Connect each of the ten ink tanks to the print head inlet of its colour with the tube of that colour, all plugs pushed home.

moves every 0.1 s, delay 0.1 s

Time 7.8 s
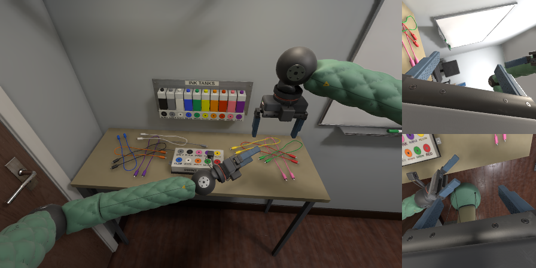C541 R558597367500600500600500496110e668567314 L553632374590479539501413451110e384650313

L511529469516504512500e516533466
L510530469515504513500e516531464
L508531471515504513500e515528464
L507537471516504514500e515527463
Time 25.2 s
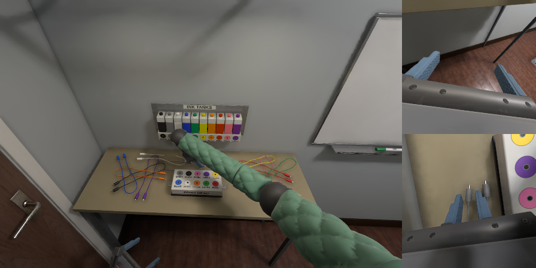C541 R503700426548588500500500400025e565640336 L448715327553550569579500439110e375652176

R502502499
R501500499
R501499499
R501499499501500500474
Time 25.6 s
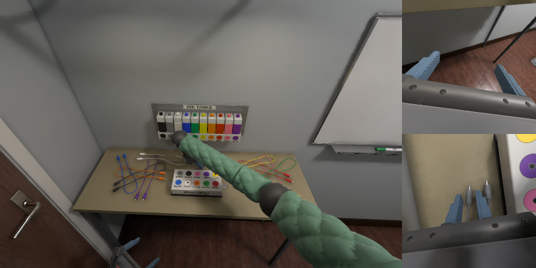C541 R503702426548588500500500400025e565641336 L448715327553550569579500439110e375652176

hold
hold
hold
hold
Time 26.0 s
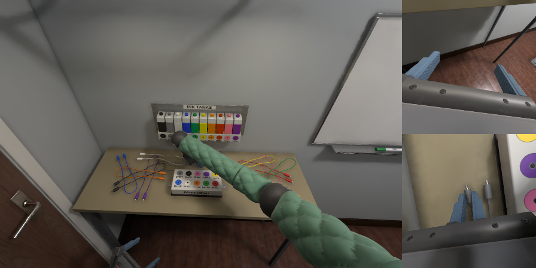C541 R503702426548588501500501400013e565641336 L448715327553550569579500439110e375652176

hold
R500490497500500501500e500495505 L501486500500499500490
R498481495500500502500 L501472503
R495470491500497505500 L501461510
R491465486499494508500 L500456519
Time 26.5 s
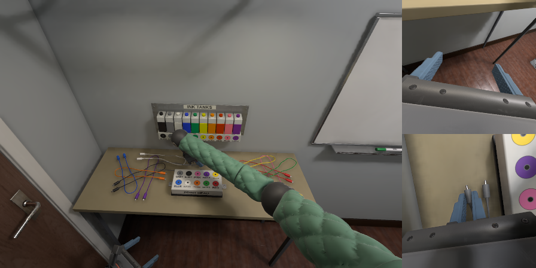C541 R502697425546589501501501400013e569640336 L448708328552550569580500440100e379653174

R484460486499490510500 L499456532500499501500
R479457488499486509500e507494505 L499459542
R473456497498482506500e498484513 L499466550500499500500
R469454506499480503500e489476520 L498471555500498500500
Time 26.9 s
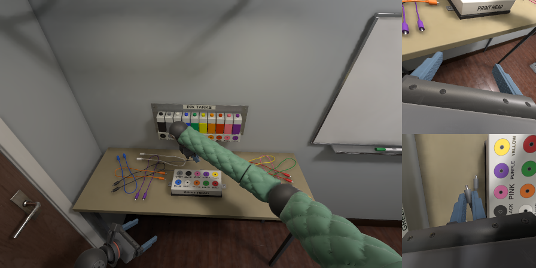C541 R494680420534594507518501402013e573638338 L447690343551551569580500440100e383663187

R466454511500479500500e482472523 L498476558
R466454511500478499500e480470523 L499479557499499500500
R466453511501479498500e479468522 L499481557499499501500
R466452510502479498500e477466522 L500482558500498501500
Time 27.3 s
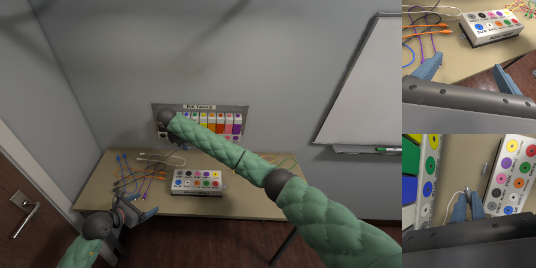C541 R480661425530594516548500412013e566626346 L447681367550551570581499442100e386673212

R468453509503479497500e478466520 L501484558
R470453508503479496500e480466519 L503486558500499500500
R473452508504479497500e483466518 L504487560500499500500
R478455507504480497500 L505490559500498501500
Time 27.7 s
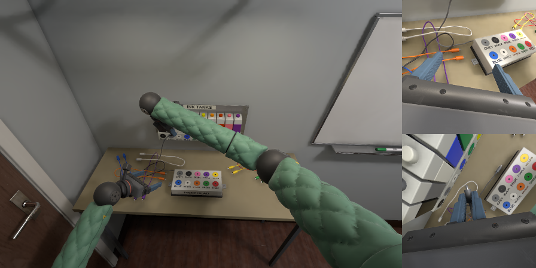C541 R467644428529592528570500428013e561615353 L447676390549552570582500443100e389677232

R483457505504481497500 L508491559500498501500
R488465503504481498500 L510494556
R492472502505481498500 L513496552500499500500
R494478502506481497500 L516498546
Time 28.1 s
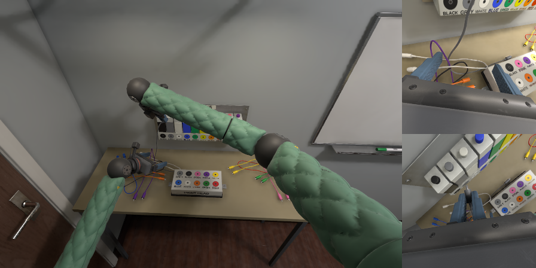C541 R459627431523589541587500451013e560604357 L450673415547552571583500445100e395678257

R494480501508481497500e510484506 L516500538500499501500
R494481501509482498500e512485506 L514502528500499501460
R494480501510482498500 L511502518500499500460
R493480500511482498500 L508501511500499500460
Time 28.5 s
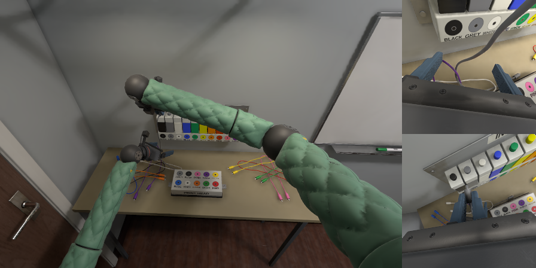C541 R456619432513583555597500477013e566598359 L455674431546553571584500446099e401677273

R494479500513483499500 L505501505500499500460
R494480499513484500500 L502503501500500500467
R495474500513483501500 L501509499
R495466501512484502500e518487502 L501515499
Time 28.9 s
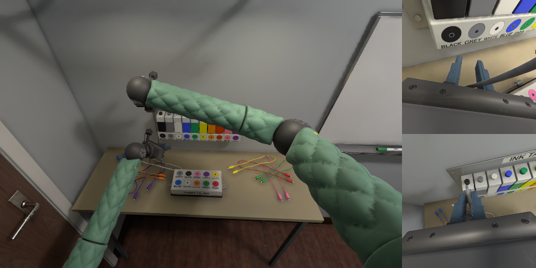C541 R453610433497569572600500505013e575593360 L457676435546553571584499446026e404677276

R496455504512484502500e518481503 L501523498e508502499
R496447505512485502500e516478504 L500528499e508502499
R497442506512485503500e516479503 L500529499e505502500
R497443505510486504500e515481502 L501525499
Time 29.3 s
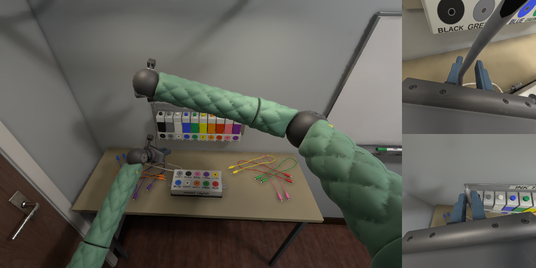C541 R450591435478556580596499527013e583584362 L457686435546553571584500446026e405678273

R498442506509487504500e513481502 L501519498
R498444504508488504500e511480502 L501512498
R499449502506489503500e509481502 L501505498
R500455501504491502500e505482502 L501500499
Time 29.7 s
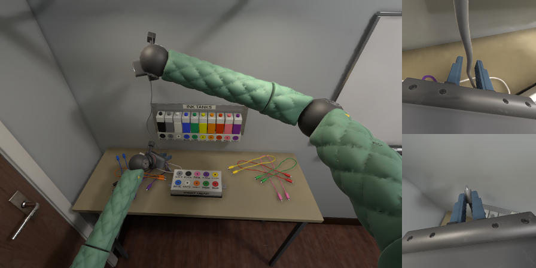C541 R449568437460544580590500545013e589575363 L457694435546553571584499446026e406679272

R500464500503494502500e502485502
R500473499502496501500e499488502
R500480498501497500500
R501486498 L500498499
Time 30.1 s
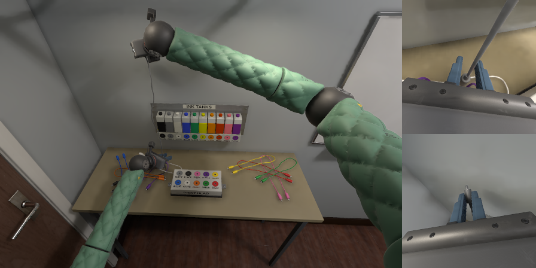C541 R448554438452540578585499552013e591568363 L457694435546553571584499446026e406678272

R501492498
hold
hold
hold
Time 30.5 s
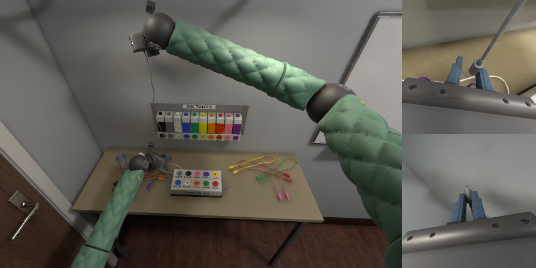C541 R448552438452540578585499553013e590567364 L457694435546553571584500446026e406678272

hold
hold
R502499498
hold
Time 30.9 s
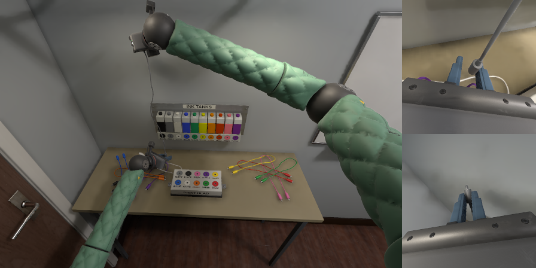C541 R448552438452540578585499553013e591567363 L457694435546553571584500446026e406678272

hold
hold
hold
L501498498500500501540
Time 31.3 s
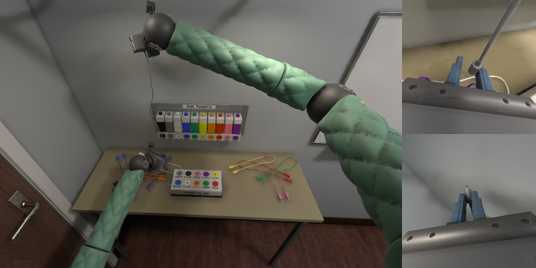C541 R448552438452540578585499553013e591567363 L457694435546553571584500446026e406678272

L498495494500500501540
L494492488500500500540
L489488480500500500540
R499498498 L485486475500500500540
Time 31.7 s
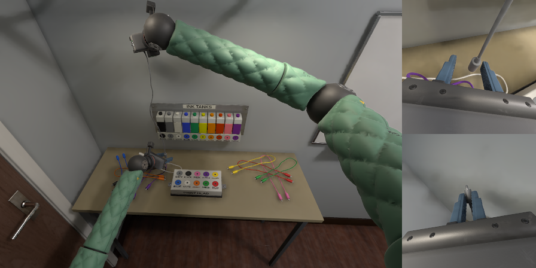C541 R448552438452540578585499553013e591567363 L455693433546553571584500446060e404679270

R488499500499500500500 L484484473
R475501503497501499500 L485484473
R463505506492503495500 L487485475
R455508507487505492500e439480508 L490485474
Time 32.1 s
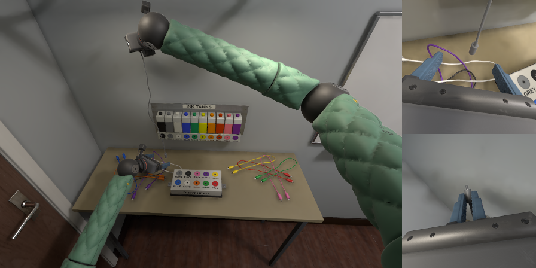C541 R440553439453544577585500552013e579565366 L448686421545553571584500446100e395678258

R449512507484506491500e429477505 L493486466
R447516506483507491500e420480501 L495488454501501500500e489500465
R448525504483507491500e419488495 L498492444
R456534500484507492500 L501496441501502499500e488499452
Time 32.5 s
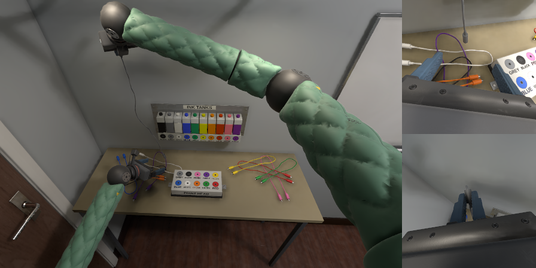C541 R419560443467566567590500544013e549557366 L445682405546553571584500446100e391678241

R473546496485508494500 L502498439
R492558492486508495500e464522492 L503503440500502500500
R509561489487507496500e484526495 L505504440
R520558486489507496500e499530496 L505506442501502500500
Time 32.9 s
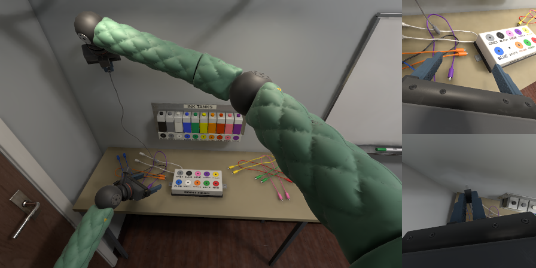C541 R409579442479581555594500535013e536561365 L446682383548552571583500444100e389676223

R527558484492507497500e507534498 L505509441
R529554483494507498500e515534498 L504511441500501499500
R531553483497507499500e522536497 L503514441500501499500
R533553482499507500500e526536497 L503518441501502499500
